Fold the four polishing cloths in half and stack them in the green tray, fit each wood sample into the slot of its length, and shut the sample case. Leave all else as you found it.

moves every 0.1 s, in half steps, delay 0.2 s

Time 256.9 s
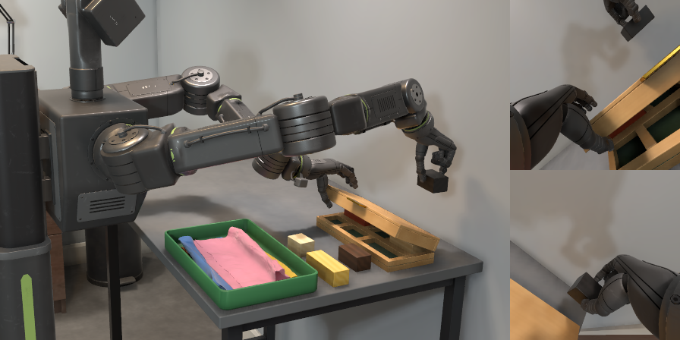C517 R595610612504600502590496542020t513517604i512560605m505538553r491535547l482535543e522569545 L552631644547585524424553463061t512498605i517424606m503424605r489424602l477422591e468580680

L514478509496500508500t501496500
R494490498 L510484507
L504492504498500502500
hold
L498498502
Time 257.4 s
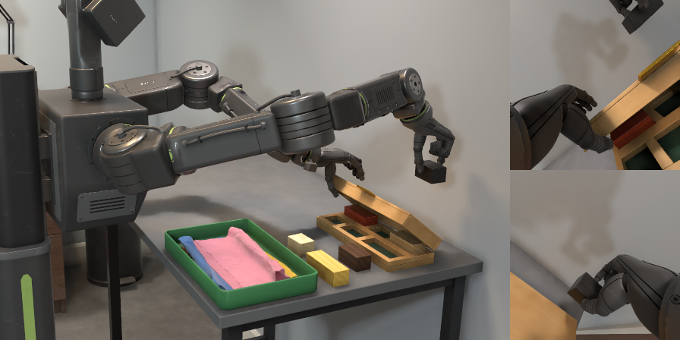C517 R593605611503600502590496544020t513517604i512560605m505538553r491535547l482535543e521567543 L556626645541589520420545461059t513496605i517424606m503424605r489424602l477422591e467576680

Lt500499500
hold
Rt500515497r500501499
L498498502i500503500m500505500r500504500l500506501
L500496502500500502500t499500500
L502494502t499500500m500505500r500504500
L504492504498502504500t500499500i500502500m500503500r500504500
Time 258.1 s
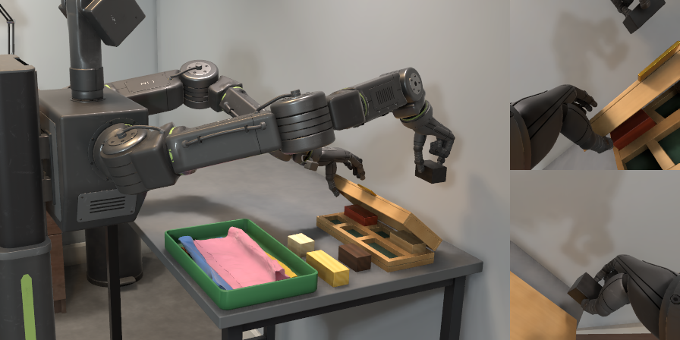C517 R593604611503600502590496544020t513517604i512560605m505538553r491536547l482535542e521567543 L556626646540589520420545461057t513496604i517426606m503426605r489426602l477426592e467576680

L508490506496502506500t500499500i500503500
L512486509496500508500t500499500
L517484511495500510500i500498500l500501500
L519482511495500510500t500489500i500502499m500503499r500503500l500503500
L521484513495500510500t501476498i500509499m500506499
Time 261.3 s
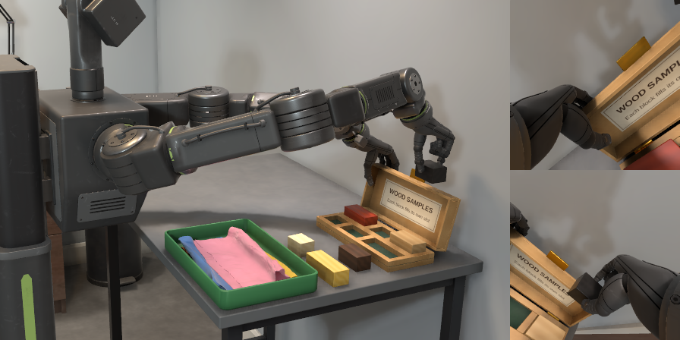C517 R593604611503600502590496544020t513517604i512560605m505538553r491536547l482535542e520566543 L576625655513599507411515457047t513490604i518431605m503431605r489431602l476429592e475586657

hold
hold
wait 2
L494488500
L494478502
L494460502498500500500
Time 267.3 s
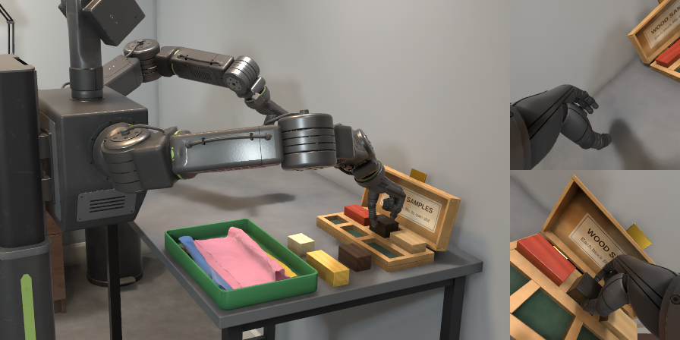C517 R573639623502600500588498548020t513517604i512560605m505538553r491536547l482535542e523576544 L517614688500600500410500456047t513490604i518431605m503431605r489431602l476429592e429568716

R498504500
R498506500
hold
R498506500
R498504500
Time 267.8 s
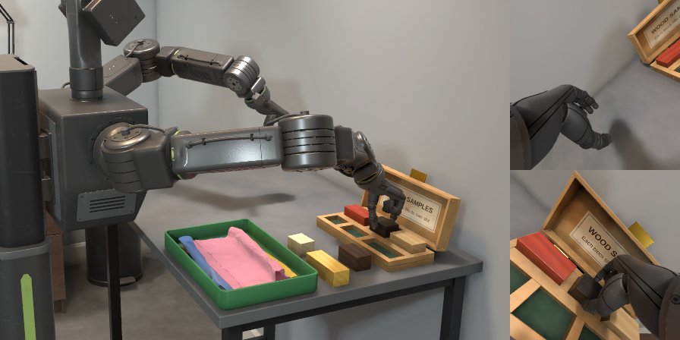C517 R573641623502600500588498548020t513517604i512560605m505538553r491536547l482535542e523576544 L517614688500600500410500456047t513490604i518431605m503431605r489431602l476429592e429568716

R498504500
R498504500
R498504498
hold
R498502498
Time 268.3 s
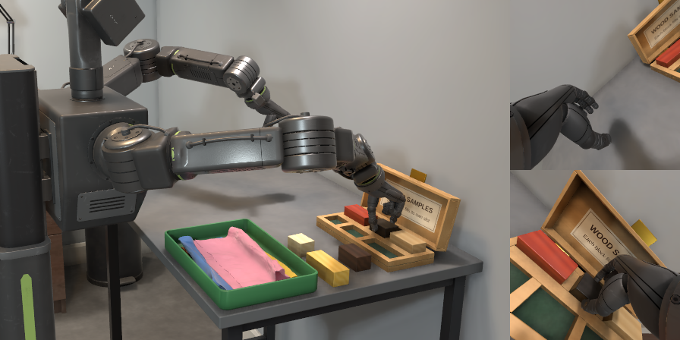C517 R573642623502600500588498548020t513517604i512560605m505538553r491536547l482535542e523577544 L517614688500600500410500456047t513490604i518431605m503431605r489431602l476429592e429568716

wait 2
Rt500508499i501493499
Rt500501500i500499500
Rt500499500i500501500
Rt500498500i500502500
Rt500498500i500502500
Rt500497500i500502500
R498498500t500494500i500506500m500499503r500499503l500498502
Rt500495500m500499506l500498504
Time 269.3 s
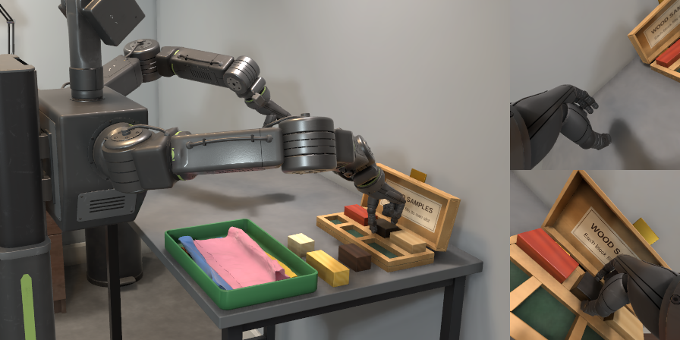C517 R573643623502600500588498548023t512515605i512563605m505538553r491536547l482535542e523577544 L517614688500600500410500456047t513490604i518431605m503431605r489431602l476429592e429568716

Rm500498506r500498506l500499503
Rm500499506r500499504l501500505
Ri500502500m500500504l501500504
Ri500503500r500500502
R498496500r500500502
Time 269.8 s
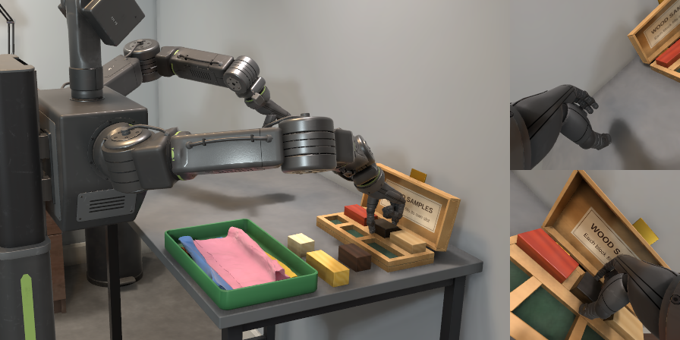C517 R573643623502600500588498548030t512509605i512567605m505536560r492534552l482533547e523577544 L517614688500600500410500456047t513490604i518431605m503431605r489431602l476429592e429568716

R496492500l500500501
R496484498i501503500r500500502
R496476498i501503500
R498470498i500501500
R498468500i500499500
R498474500
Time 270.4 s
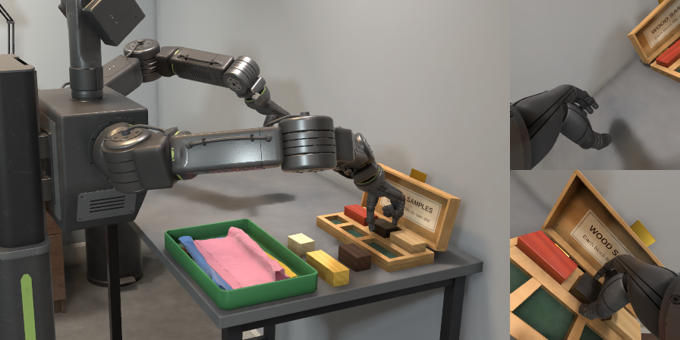C517 R573641623502600500588498548032t512509605i513570605m505537562r492534555l482533550e523576543 L517614688500600500410500456047t513490604i518431605m503431605r489431602l476429592e429568716

hold
hold
hold
hold
R494494494
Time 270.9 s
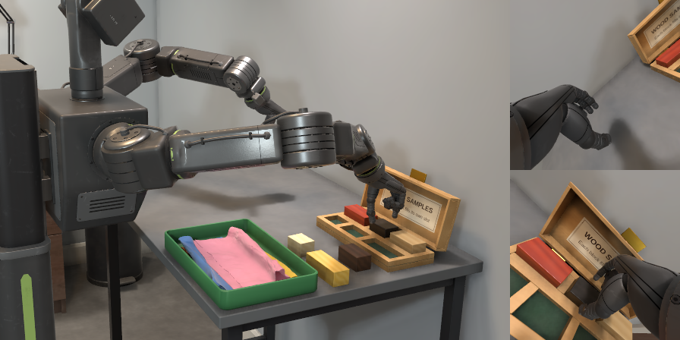C517 R573637623502600500588498548031t512509605i513570605m505537562r492534556l482533550e523575543 L517614688500600500410500456047t513490604i518431605m503431605r489431602l476429592e429568716

R489492485
R481488473
R474486461
R467488448500500498500
R459492440502500496500
R455498434502502496500e476502427
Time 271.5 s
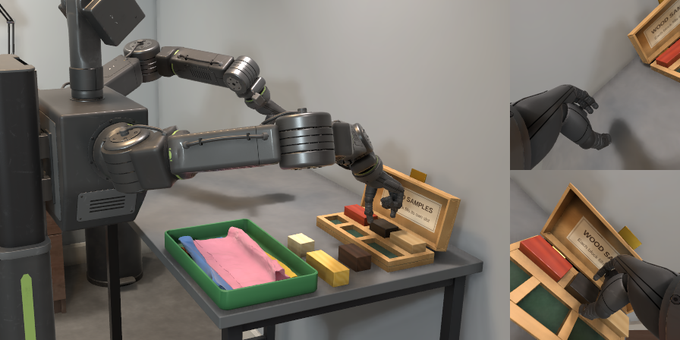C517 R572636620502600501588498548031t512509605i513570605m505537562r492534556l482533550e522574539 L517614688500600500410500456047t513490604i518431605m503431605r489431602l476429592e429568716

R454500430504502496500e472506424
R452502427504502496500e468508424
R452504427504502494500
R452504427502502494500
R452504429502502494500
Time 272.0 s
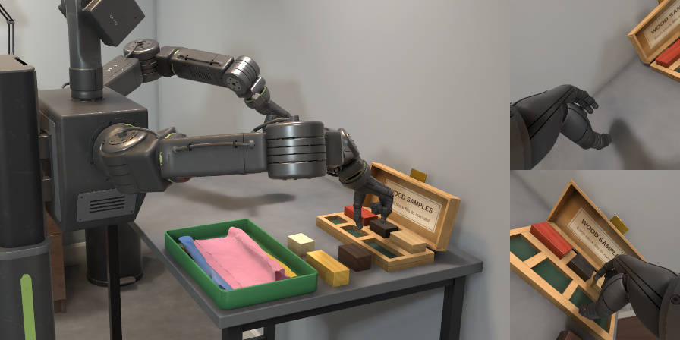C517 R563635607505600502588494547031t512509605i513570605m505537562r492534556l482533550e517574525 L517614688500600500410500456047t513490604i518431605m503431605r489431602l476429592e429568716

R457512436502502496500
R463522446502502496500
R474536465
R485546479
R492544492
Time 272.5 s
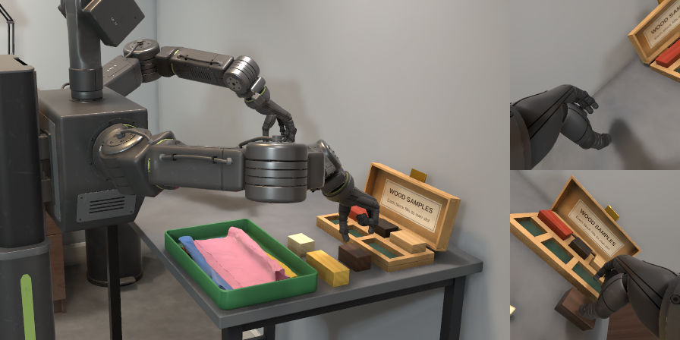C517 R555637594509599504588490546031t512509605i513570605m505537562r492534556l482533550e509579510 L517614688500600500410500456047t513490604i518431605m503431605r489431602l476429592e429568716

R496534498
R498522500
hold
hold
hold
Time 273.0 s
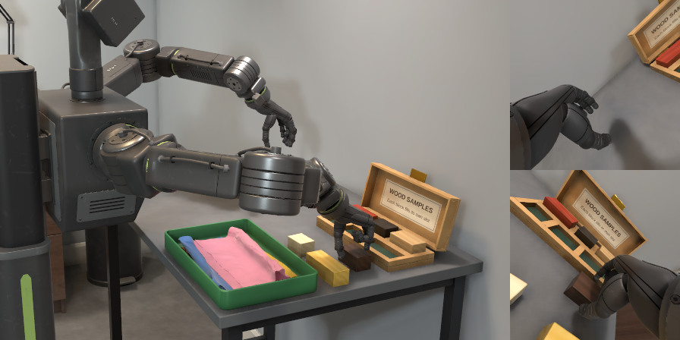C517 R554644592510599505588489546031t512509605i513570605m505537562r492534556l482533550e508582509 L517614688500600500410500456047t513490604i518431605m503431605r489431602l476429592e429568716

hold
Rt500503500i500497500
Rt500505500i500495500
hold
Rt500504500i500495500
Rt500504500i500495500
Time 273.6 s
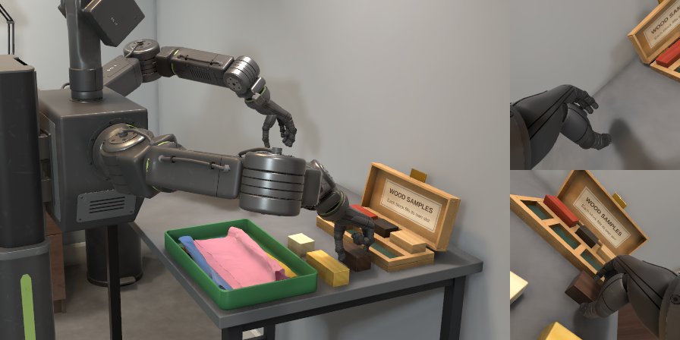C517 R554645592509599505588489546028t512511605i513567605m505537562r492534556l482533550e508583509 L517614688500600500410500456047t513490604i518431605m503431605r489431602l476429592e429568716

Rt500504500i500495500
Rt500504500i500495500
Rt500502500i500497500
Rt501507498i501492498m500500499r500500499l500500499
Rt501513497i501486496m500500497r500500497l500500498
Rt501515497i501485496l501500498
Rt501516497m500500497l501500498
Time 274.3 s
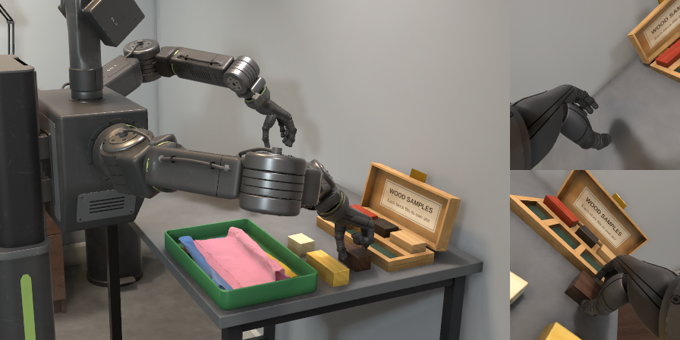C517 R554645592509599505588489546021t513516605i513561606m505537562r492534555l482533550e508583509 L517614688500600500410500456047t513490604i518431605m503431605r489431602l476429592e429568716

Ri502486497m500500497r500500498l501500498
Rr500500498
Rm500500497r500500498l500500498
hold
Rm500500498r500500498l500500498
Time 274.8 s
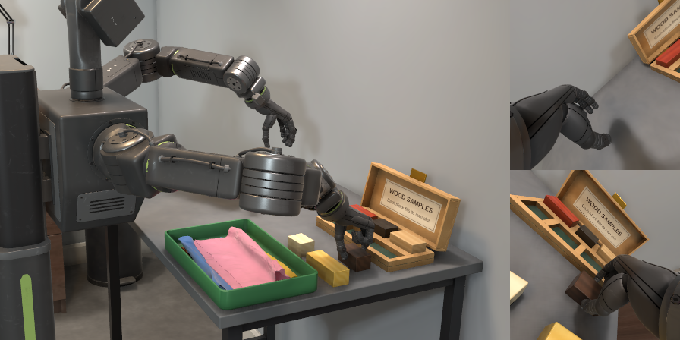C517 R554645592509599505588490546019t513517604i512560605m505537557r492534552l483533547e508583509 L517614688500600500410500456047t513490604i518431605m503431605r489431602l476429592e429568716

R496496500m500500498r500500498
R498490500
R498482502
R498466502m500501499r500501499l500501499
R498454504500500502500
R499446512
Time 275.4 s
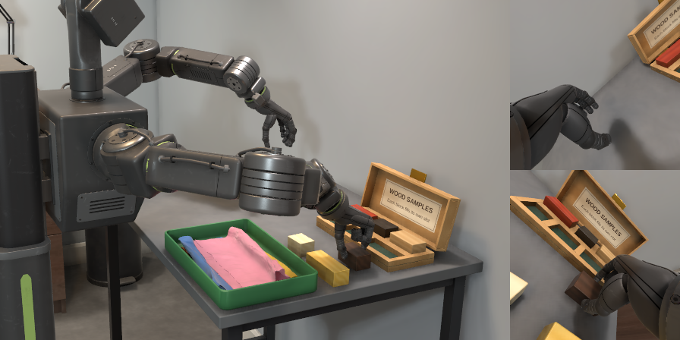C517 R554644592509599505588489546019t513517604i513560605m505537554r492533549l482533544e508582509 L517614688500600500410500456047t513490604i518431605m503431605r489431602l476429592e429568716

R501446524
R502460544r500501499l500501499e526470543
R505474560e535466560
R506488574
R508492581
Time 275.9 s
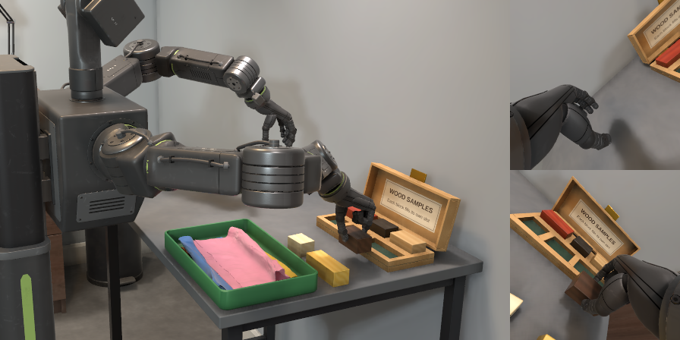C517 R554635595509600505589490546020t513517604i513560605m505538553r492534548l482534543e509579510 L517614688500600500410500456047t513490604i518431605m503431605r489431602l476429592e429568716

R508496583r499501499
R506496584
R506498582500502500500
R506500582
R506506570
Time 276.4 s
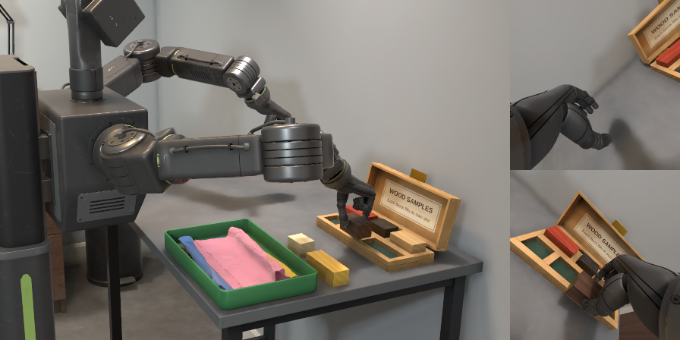C517 R556634610508600504589491546020t513517604i513560605m505538553r491536547l482535543e517574524 L517614688500600500410500456047t513490604i518431605m503431605r489431602l476429592e429568716

R505514554
R502518536
R501520520
R499516510
hold
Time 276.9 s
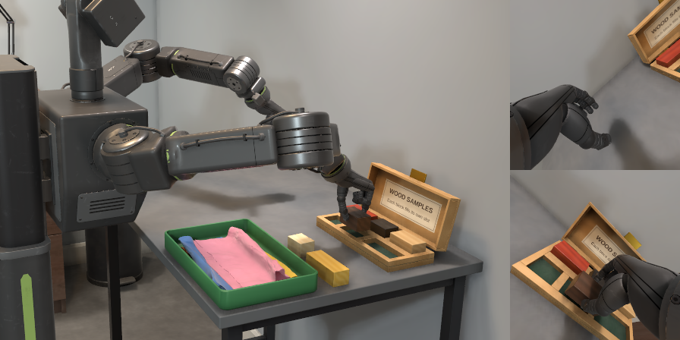C517 R557635622508600504589491545020t513517604i513560605m505538553r491536547l482535543e521573537 L517614688500600500410500456047t513490604i518431605m503431605r489431602l476429592e429568716

hold
hold
R498498498
hold
hold
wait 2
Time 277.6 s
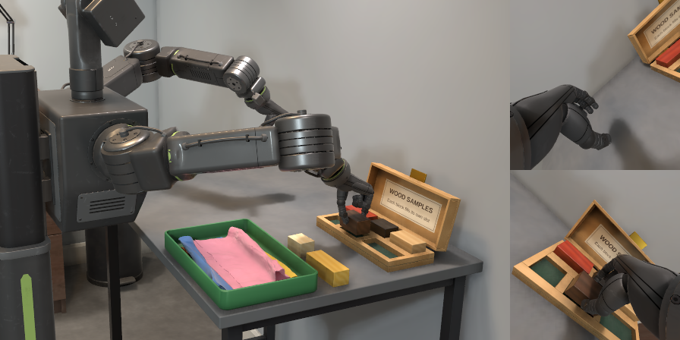C517 R558638624508600504589491545020t513517604i513560605m505538553r491536547l482535543e522575539 L517614688500600500410500456047t513490604i518431605m503431605r489431602l476429592e429568716

R498500500
R500502500498500500500
hold
R500504500
hold
R498504498
R498504498
R498504498
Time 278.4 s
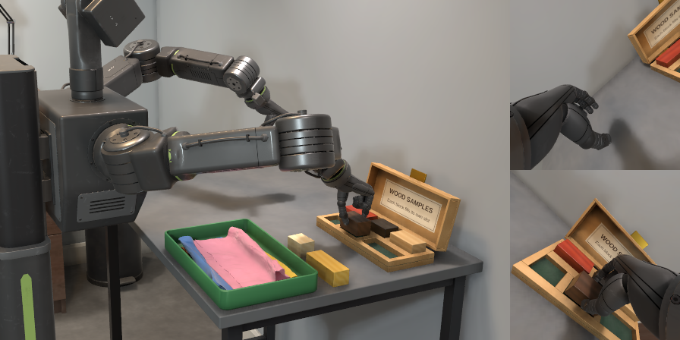C517 R558639624508600503589491545020t513517604i513560605m505538553r491536547l482535543e522575539 L517614688500600500410500456047t513490604i518431605m503431605r489431602l476429592e429568716

R498504500
R498504500t500515497
R498506500
R498506500
R498506500
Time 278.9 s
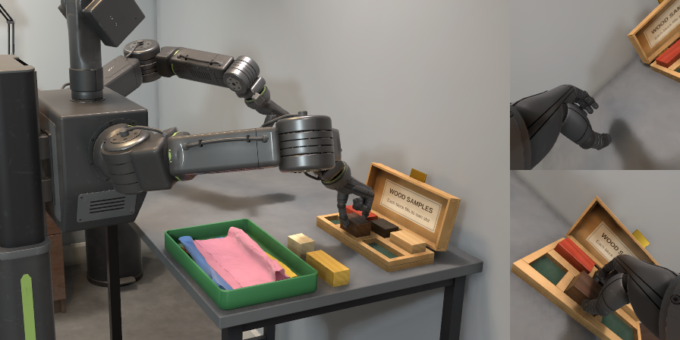C517 R558640624508600503589491545020t513517604i513560605m505538553r491536547l482535543e522575540 L517614688500600500410500456047t513490604i518431605m503431605r489431602l476429592e429568716

R498504500
R498504498
R498504498
R498506498
hold
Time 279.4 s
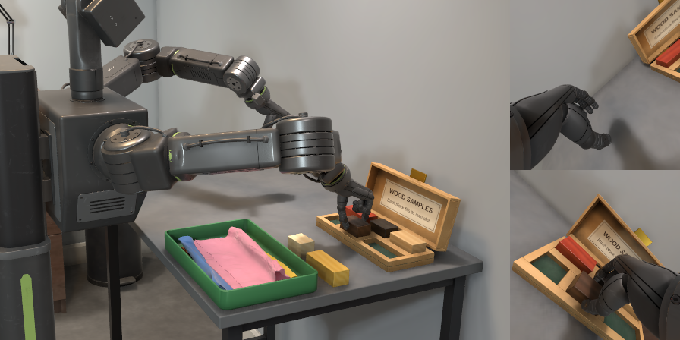C517 R558641624508600503589491545020t512517604i513560605m505538553r491536547l482535543e522576540 L517614688500600500410500456047t513490604i518431605m503431605r489431602l476429592e429568716

R498506500
hold
hold
hold
Rt501508499i501492499
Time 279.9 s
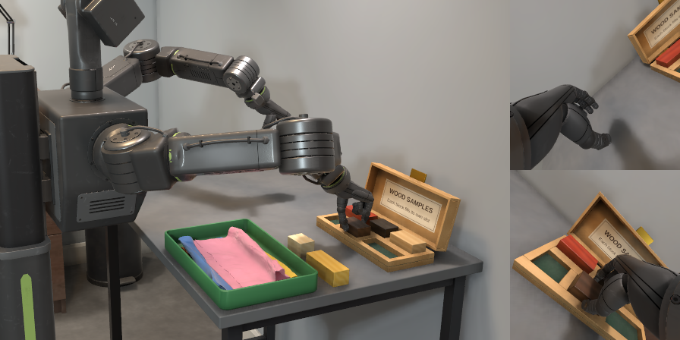C517 R558642624508600503589491545020t512517604i513560605m505538553r491536547l482535543e522577540 L517614688500600500410500456047t513490604i518431605m503431605r489431602l476429592e429568716

R498502498t501500500i500499500
Rt500499500i500501500
Rt500498500i500502500
Rt500498500i500502500
Rt500497500i500502500
Rt500496500i500502500
hold
Rt500497500
Rt500497500
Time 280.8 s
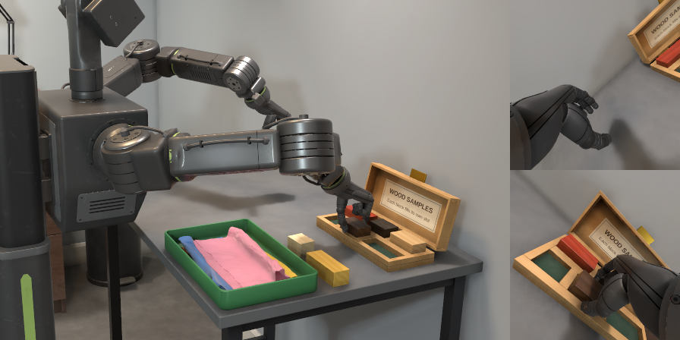C517 R558643624508600503589491545025t512513604i513564605m505538553r491536547l482535543e522577540 L517614688500600500410500456047t513490604i518431605m503431605r489431602l476429592e429568716

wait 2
R496500498
hold
R496496498t500499500
R498492500
R498484500t500501500m500499503r500499503l500499503
R498476500t501502500m500500505
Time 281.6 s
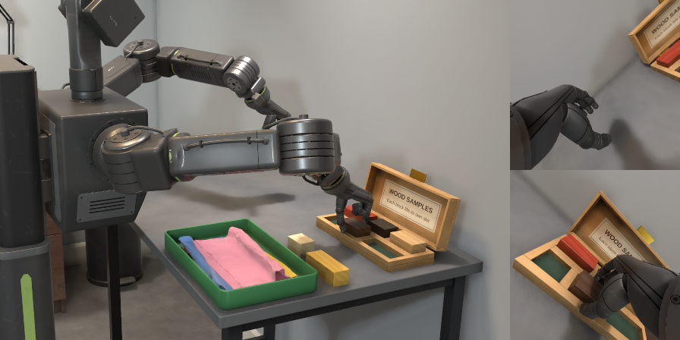C517 R558643623508600503589491545028t512511604i513565605m505538553r491536547l482535543e522577540 L517614688500600500410500456047t513490604i518431605m503431605r489431602l476429592e429568716

R498470500i500501500m500500505r500498506l501498505
R498468500m500500505r500500504l500499503
R498474500t500501500m500499504r500500502l500500503
R498482498t500501500m500499504r500500502l500500501
Rl501500501
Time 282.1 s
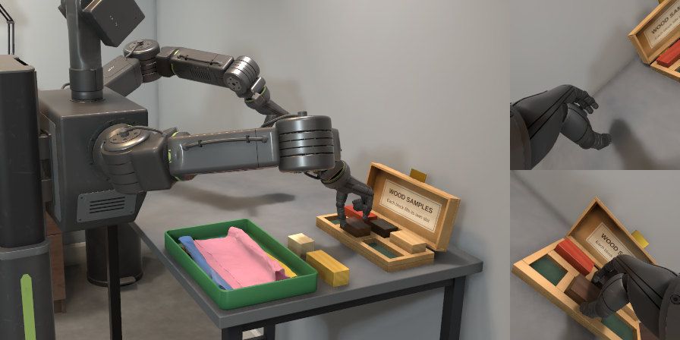C517 R558639624508600503589491545027t512512604i513565605m505537558r491534552l482533547e522575539 L517614688500600500410500456047t513490604i518431605m503431605r489431602l476429592e429568716

Rl501500501
Rr500500502
Rl500500501
hold
R494498498t500496500i500505500
R488496495
R479492489t500496500
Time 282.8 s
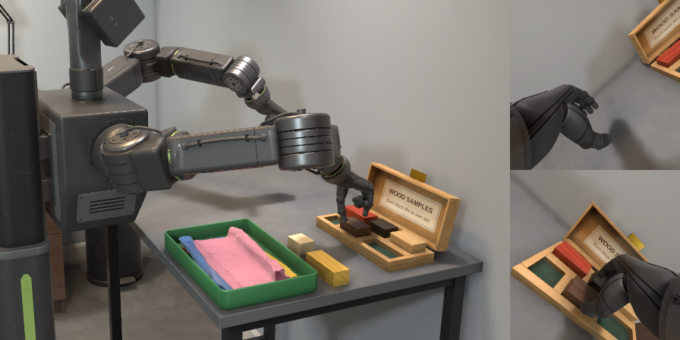C517 R558637623508600503589491545026t512513604i513566605m505536562r491534555l482533550e522574539 L517614688500600500410500456047t513490604i518431605m503431605r489431602l476429592e429568716

R469488482i500501500e493486482
R455488476500498500500e491490476
R444490469500496500500e488490463
R434496465500494500500
R430500462500494500500
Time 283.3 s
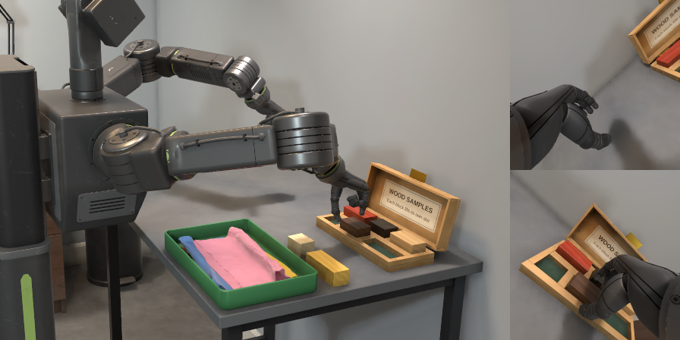C517 R554635621508600503589491545032t512509604i513570605m505536562r491534555l482533550e521573536 L517614688500600500410500456047t513490604i518431605m503431605r489431602l476429592e429568716

R428502460500494500500
R428502458500494500500
R428502458502494500500
R426504460502492500500
R432510462
